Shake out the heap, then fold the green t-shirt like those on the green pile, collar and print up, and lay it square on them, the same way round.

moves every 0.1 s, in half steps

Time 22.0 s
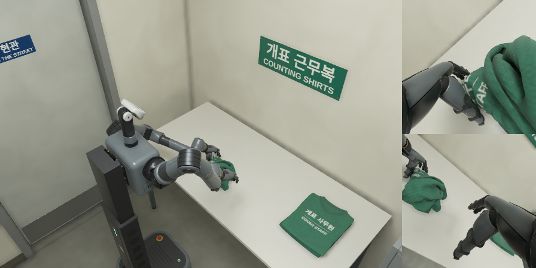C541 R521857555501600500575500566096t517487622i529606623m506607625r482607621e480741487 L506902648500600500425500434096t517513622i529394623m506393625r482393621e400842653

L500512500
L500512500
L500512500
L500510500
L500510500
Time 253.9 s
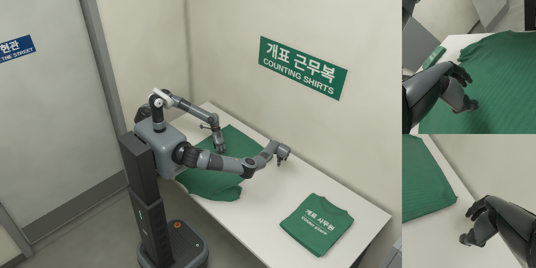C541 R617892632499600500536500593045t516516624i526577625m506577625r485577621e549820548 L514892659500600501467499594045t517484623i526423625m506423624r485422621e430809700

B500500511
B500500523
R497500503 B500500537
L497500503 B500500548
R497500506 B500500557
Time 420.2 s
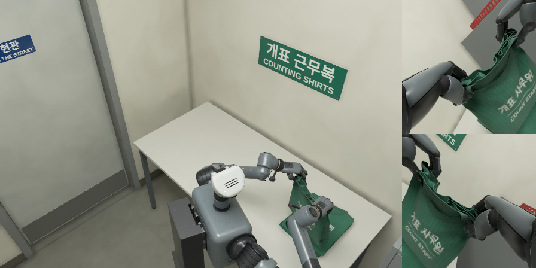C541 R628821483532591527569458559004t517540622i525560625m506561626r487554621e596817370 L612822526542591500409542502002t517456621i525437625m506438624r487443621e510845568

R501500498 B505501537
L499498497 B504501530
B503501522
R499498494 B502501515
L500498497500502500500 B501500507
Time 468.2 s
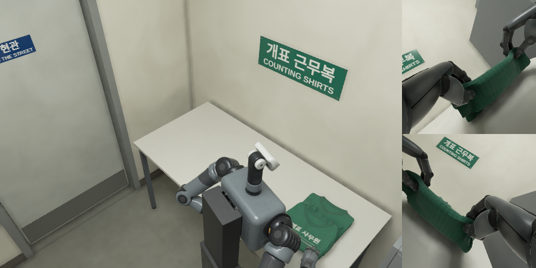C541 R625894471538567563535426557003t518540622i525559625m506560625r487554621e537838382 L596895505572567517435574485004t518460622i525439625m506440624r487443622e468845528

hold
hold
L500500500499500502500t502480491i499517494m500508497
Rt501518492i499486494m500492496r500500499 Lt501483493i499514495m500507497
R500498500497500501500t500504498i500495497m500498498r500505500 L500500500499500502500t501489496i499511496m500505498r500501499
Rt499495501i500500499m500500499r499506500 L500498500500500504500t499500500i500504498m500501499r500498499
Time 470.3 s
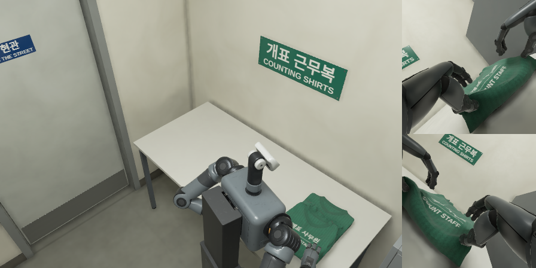C541 R624893471536572560537431562047t517515624i526578625m506579625r485579621e538836380 L596894505567573516429569484046t516485624i526422625m506422625r485422621e466842521

R500498500497500501500t500490500i501509500m500509500r499509500 L502498501t500510500i501490500m500490500r499490500
Ri501509500 L502498501499500502500
L500500500
hold
hold
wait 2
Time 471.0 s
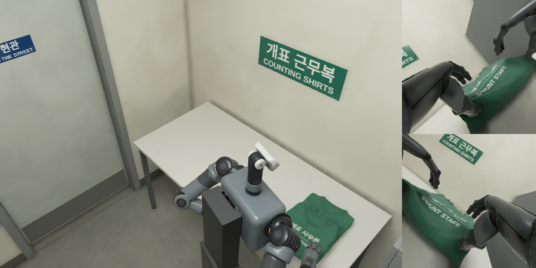C541 R624893471535573559537432563066t516505624i527588625m506587625r484587621e538836379 L596894506566574516428568483066t516495624i527413625m506412625r484412621e466842519

R500490500e500490500 L500490500e500490504
R500474500e500472500 L500474500e500474504
R500458500e501458498 L500458500e500460500
R499450502e499454497 L500450500e497454497
R500450500e499454497 L500448500e496452494
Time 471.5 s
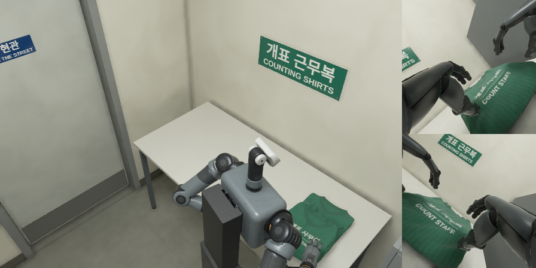C541 R624885471535573559537432563066t516505624i527588625m506587625r484587621e538828379 L596886505566574516428568484066t516495624i527413625m506412625r484412621e465834519

R498456499e500456500 L500454500e499456497
R500468500e501462503 L500468500e504464506
R500486500e500480504 Le505480509
hold
hold
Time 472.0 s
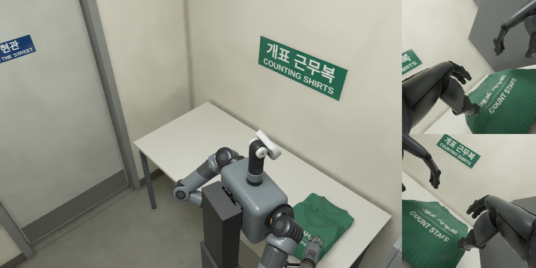C541 R624879471535573559537432563066t516505624i527588625m506587625r484588621e538821379 L596879506566574516428568483066t516495624i527413625m506412625r484412621e466827520

hold
R500498500
R502498501t500502500i500499500m500499500r500499500
R512496508497500503500t501504500i500498500
R526494516494500504500t500502500m500498500r500498500
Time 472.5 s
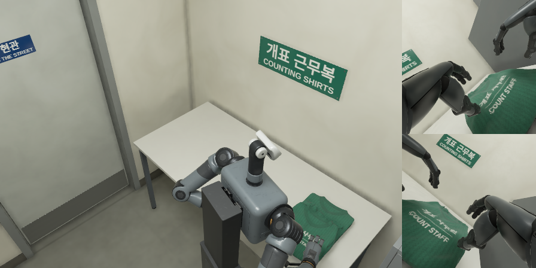C541 R625878472535574558538432563064t517507624i527587625m506587625r484587621e539821379 L596879505566574516428568483066t516495624i527413625m506412625r484412621e466827520

R540492527490500507500t500503500i500498500r500497500
R552490535487500509500t500509500i500494500m500496499r500496500
R557490539482500511500t500501500i500499500m500499500
R555490538478502514500t500507500i500495500m500497500
R550492536476502515500t500498500i500499500m500499500
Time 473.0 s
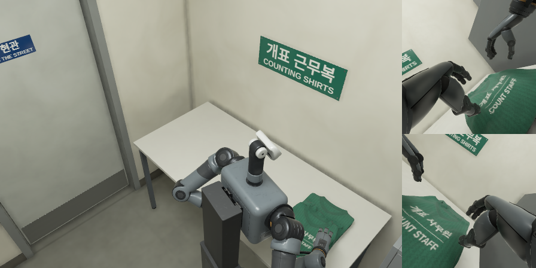C541 R638876480528584547544446572055t517512624i527583625m506584625r484583621e563826373 L596879505566574516428568483066t516495624i527413625m506412625r484412621e466827520

R543492535476502515500t500499500i500499500
R540494533476504515500i500501500
R540496533473504516500
R541496536473502516500
R543498537475502517500
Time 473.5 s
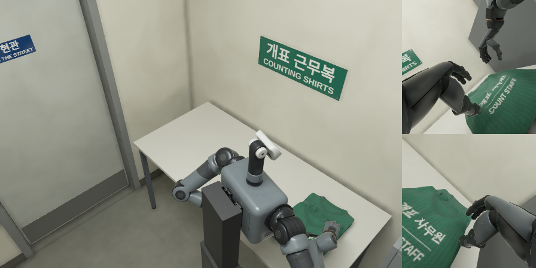C541 R649876488515596524552472580055t517511624i527582625m506583624r484583621e600821374 L596879505566574516428568483066t516495624i527413625m506412625r484412621e466827520

R544500538475504517500
R544500539475504517500
R546500545475502517500
R550502549477502516500
R550504551480504515500
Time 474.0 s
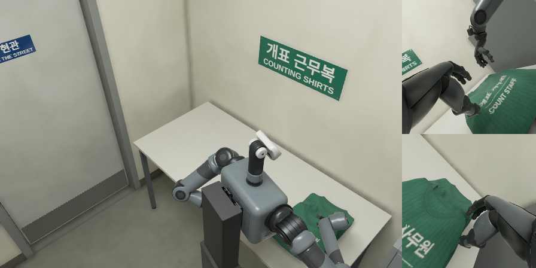C541 R661877498500600501558499582055t517511624i527582625m506583624r484583621e624820391 L596879505566574516428568483066t516495624i527413625m506412625r484412621e466827520

R544508548481504513500
R535508540484502510500
R524506529490502507500
R511502514
R503500503
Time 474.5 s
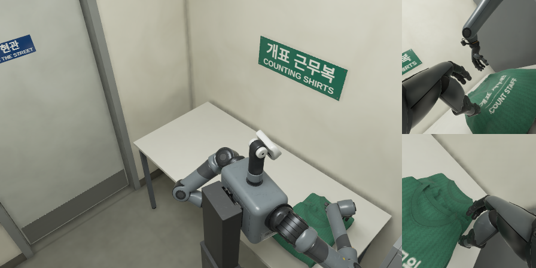C541 R669879507491599489559514579055t517511624i527582625m506583624r484583621e634822406 L596879506566574516428568483066t516495624i527413625m506412625r484412621e466827520

hold
R501500498500500500500
hold
hold
hold
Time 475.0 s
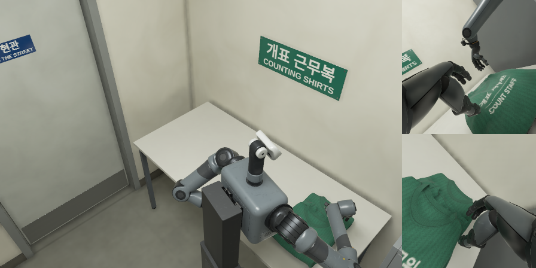C541 R669879507492599489559514579055t517511624i527582625m506583624r484583621e634822406 L596879506566574516428568483066t516495624i527413625m506412625r484412621e466827520

L503498497499502497500
L510494493498506495500e504506506
L519490487493512490500e507510508
L529486480491520487500e513518515
L534484474487528485500e518524523
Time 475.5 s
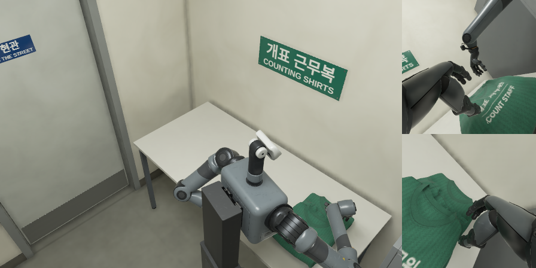C541 R669879506492599489559514579055t517511624i527582625m506583624r484583621e634822406 L600877502572570506432572487066t516495624i527413625m506412625r484412621e468829522

L535482465484534486500e524530530
L536482459483540488500e531534538
L533486456482548492500e538536543
L528494453483552499500e544538548
L522504457485554509500e551538553
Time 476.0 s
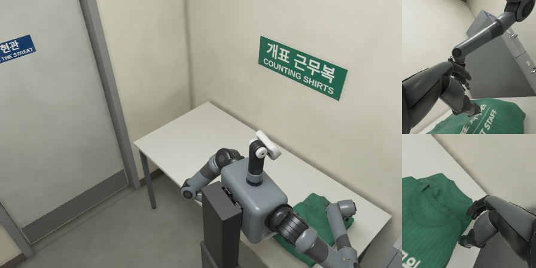C541 R669879506492599489559514579055t517511624i527582625m506583624r484583621e634822406 L608873491573562472435576500066t516495624i527413625m506412625r484412621e476838531

L517512466489554519500e555538558
L513524482496550529500e562534561
L510534498502542540500e567530561
L511542518511532549500e570524560
L518542543517520554500e573520557
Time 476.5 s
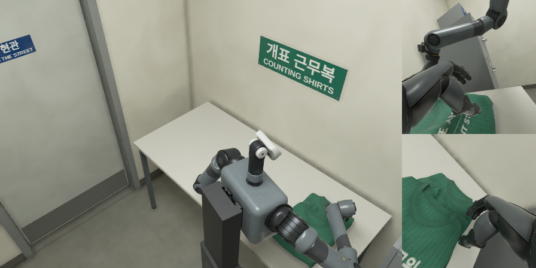C541 R669879507492599489559514579055t517511624i527582625m506583624r484583621e634822406 L610881486531577444422554531066t516495624i527413625m506412625r484412621e493847547

L524538563523504556500e574514555
Re504494500 L531532582530490555500e575508553
L538522596533476552500e576500552
L545506606535464544500e573496548
L547492611535456535500e568492544
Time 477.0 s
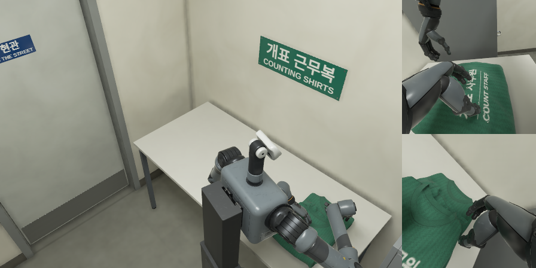C541 R669879506492599489559514579055t517511624i527582625m506583624r484583621e634821405 L618889509493595468403502526066t516495624i527413625m506412625r484412621e513848561

L547480609534450526500e564490538
L545468604531448518500e560486533
L541462593527448512500e552486530
L536460582524452506500e546486525
L529460568520458500500e537486521
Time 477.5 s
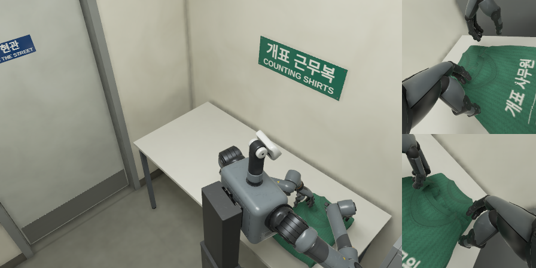C541 R669879507492599489559514579055t517511624i527582625m506583624r484583621e634821405 L629882534487598488403485482066t516495624i527413625m506412625r484412621e529845570

L521466551516468498500e528488515
L514474537512476499500e522492510
L508484521507486499500e513494506
L503494508503494499500
hold
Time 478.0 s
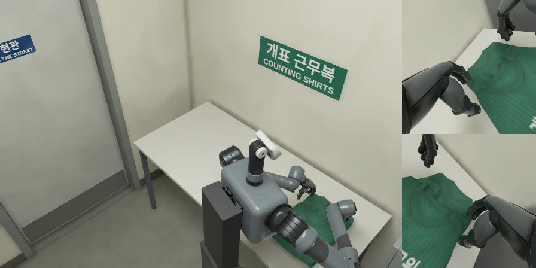C541 R669879507492599489559514579055t517511624i527582625m506583624r484583621e634821405 L633875546490599495410489458066t516495624i527413625m506412625r484412621e533843572

L500500500
hold
hold
R500508500e500508500 L498508499e499508502
R500522500e500524500 L498524499e499524502
R500538500e500538500 L500538500e500538500
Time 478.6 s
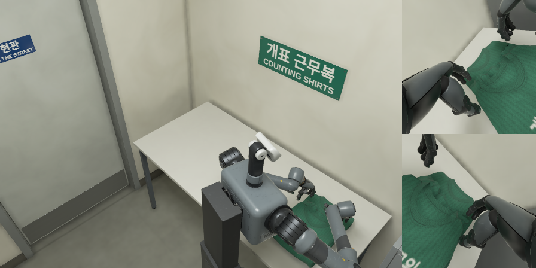C541 R669881506492599489559514579055t517511624i527582625m506583624r484583621e634823406 L633878546490599495410489458066t516495624i527413625m506412625r484412621e533845572

R500546500e500544500 L500546500e500544500
R500546500e500544500 L501546498e500544500
R500536500e500540500 L500538500e502542501
R500520500e500526500 L500520500e502526501
hold
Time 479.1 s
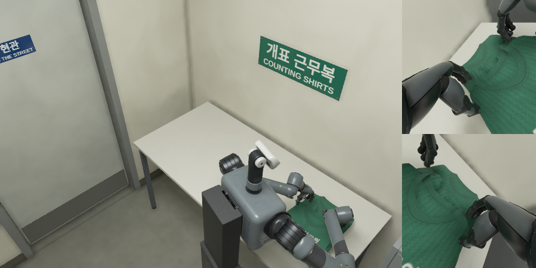C541 R669891507492599489559514579055t517511624i527582625m506583624r484583621e634834405 L633888546490599495410489458066t516495624i527413625m506412625r484412621e533855572

hold
hold
hold
Ri500499500 Lm500501500
R500500504t500503500i500498500m500499500r500499500 L503504503500498500500t501498500i500501500r500502500
R500500509501502498500t501508500i500496500m500498500r500496500 L508506506500496500500t501492500i500504500m500502500r501506500
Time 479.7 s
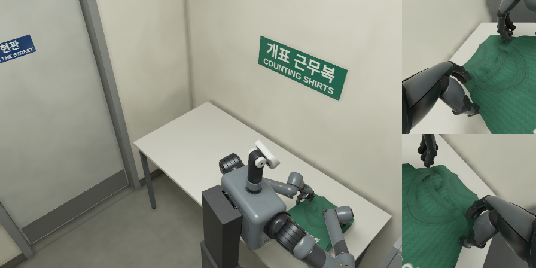C541 R669891507492599489559514579054t517512624i527581625m506583624r484583621e634834406 L633888546490599495410489457065t516494624i527413625m506413625r484412621e533855572

R501502513503504499500t500504500m500496500 L512510508499494502500t500496500m500505500r500504500
R500504515503506499500t500506499i500496500m500497500r501494500 L515514511499492502500t500496500i500504500m500505500r500505500
R502506516503506499500t500501500i500498500r500498500 L515520511499488502500t500496500i500504500m500505500r500505500
R500508515503506497500t500503500i500495500m500495500r500495500 L513524510499488502500i500505500m500505500
R500512509502506496500t500502500 L507526508499490502500t500496500i500505500m500505500r500505500
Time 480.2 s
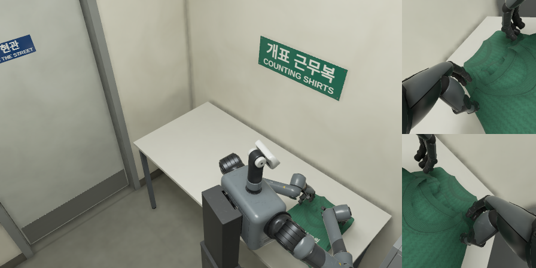C541 R670892511492599491563512577044t517518623i526577625m506579624r485577621e634836409 L637892548489599494414487451053t517488624i527418625m506418625r484419621e537856570

R498516504501504498500m500495500 L503526503499494502500t500497500i500505500m500505500r500505500
R500520500t500504500i500498500m500499500 L500524500t500496500i500504500m500504500
R498522499t500509499i500495499m500499500 L500524500t500498500i500502500m500501500
R498520499t499500500i500499500 L500518500t500492499i500505499m500503499r500505500
R500516500t500497500i500501500m500499500 L500512500t500488498i499507499m500504499r501506500
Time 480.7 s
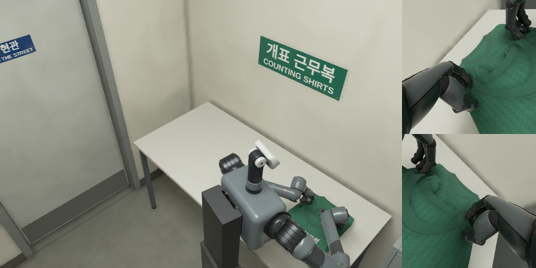C541 R669897511493599492565510575031t517525623i526570624m506574624r485574621e632839410 L638899549488599493416486448041t517482624i526425625m506424625r485426621e536857569

L500508500t500490498
Lt500496500m500503500r500504500
Lm500503500r500504500
Lt500502501r500504500
Lr500503500
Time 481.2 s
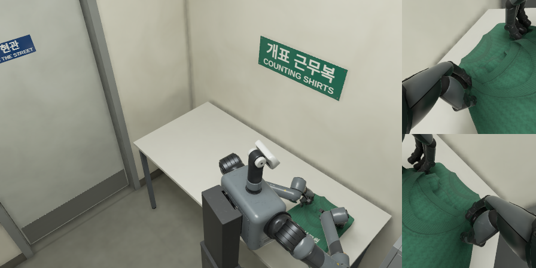C541 R670898511493599492565510575036t517520623i526573625m506573624r485574621e632839410 L638900549488599493416486448027t517474623i526431624m506430624r486433621e536857569

Lt500502500r500503500
hold
R500502500t500502500i500498500m500498500r500498500 Li500501500m500501500
R500502500500502500500t500505500i500497500m500499500r501494500 L498500499497498501500t500498500i500502500
R498502499t501513498i499493499m500497499 L498500499497498503500t500495499i500503500m500502500
R499500497t502522494i499489497m500494498r500495500 L499500497498500505500t501489498i500506499m500504500
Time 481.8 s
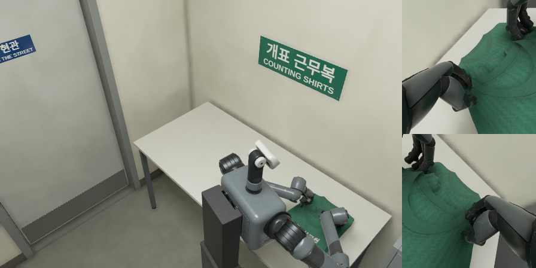C541 R669899511493599492565510575032t517523623i526570624m506572624r485570621e632839410 L637900549488599492416485447026t517474623i525432624m506431624r486436621e536857569

R497500497497500501500t502525492i499486496m500491498r500496499 L497500497498500505500t502482495i499510498m500506499r500501500
R497500497497500503500t502520493i499488497m500492499r500496500 L497500497496500505500t502479493i499512496m500508498
R496500498497500503500i499491498m500494499r500496500 L496500498496500505500t502482494i499511497m500508498r500503500
R495500496496500505500t501509497i499491498m500495499r500496500 L496498498498500505500i499508498r500504500
R495500496496500505500t501510496m500495499r500496500 L496498498498500505500t501489496i499509497m500504499
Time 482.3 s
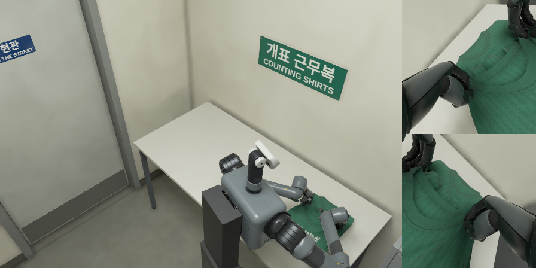C541 R668899510491599489565514574000t518544618i525559623m506562622r486563621e632839410 L636900548482598489417479448000t518456619i525441623m506441622r486439621e538857568

R497500497493500506500t501511496i499490497m500494499r500496500 L496500498495500506500t502488495i499512496m500504499r500504500
R497500497493500506500t501512495i499489496m500494499r500496500 L496500498494500508500t502487495m500504500r500504500
R497500497493500506500t502514494i499487496m500494498 L496500498496500509500t502486494i499514496m500504500
R497500497493500506500t502515494m500493498r500497500 L496500498497500507500i499514495m500505499r500502500
R496500498492500507500i499486495 L496500498496500505500t502484493i499515495m500505499r500502500
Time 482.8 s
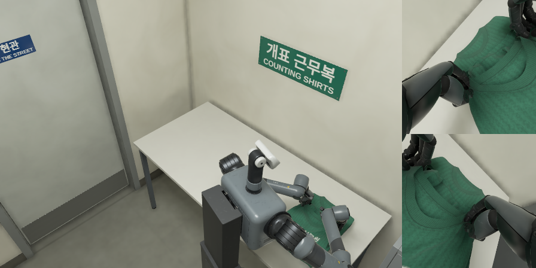C541 R668899509486598484565521573000t518544619i525559624m506560623r486558621e634838412 L635899547476596485419472449000t517456619i525442624m506444623r487444621e540857568

R498500499493500506500t502516493i499485495m500493498r500498500 L498500499496500505500i499516494m500506498r500503500
Rt502517492m500493497r500498500 Lt503483492
R500500500499500502500i499484494m500492497 Lt503482492i499516494m500506498
Rt502518492r500498500 Lr500501500
Ri499484494 Li499516494
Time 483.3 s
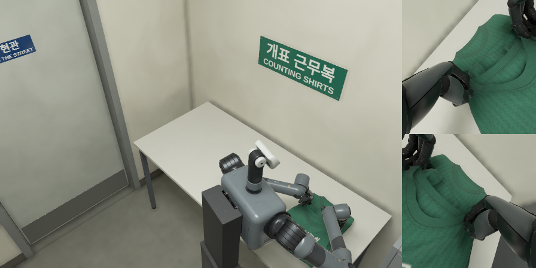C541 R667899509483597481564526573000t518544620i525559624m506559624r487555621e635837414 L635900547474595483420469449000t517456620i524442624m506445623r487447621e540857568

Lt503481491i499517493m500507497r500502500
Rt502519491m500492497
Ri499483493r500499500 Lt503480491
hold
Rm500492497 Li499518493
Lm500508497
hold
Rm500492496r500499500 Lt503479490r500501500
Ri499483493 Li498518492
hold
R500496500 L502496501
R501492503497498501500 L504492502m500508496
